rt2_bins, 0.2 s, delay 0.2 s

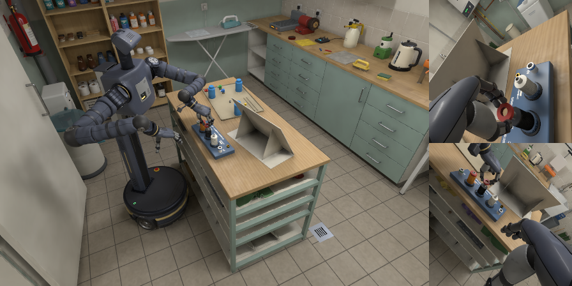R 432 -363 1093, 0 0 -100, 56 83 0, 96, tips 15 -12 123, 21 106 124, 4 106 125, -13 107 122, -28 104 102. L 512 0 989, 19 11 -98, -97 17 -16, 29, tips 16 -23 125, 24 -67 125, 6 -67 126, -10 -43 57, -22 -42 51. Base. Camera 994 -1260 1930, -26 73 -63, 96 29 -5

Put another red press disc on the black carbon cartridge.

0 128 128 128 128 128 128 0 128 128 128 128 128 128 128 128 128 128 128 128 128 128 128 128 128 126 128 128 128 219 128 128 128 128 128 128 128 128 128 128 128 128 128 128 128 128 128 128
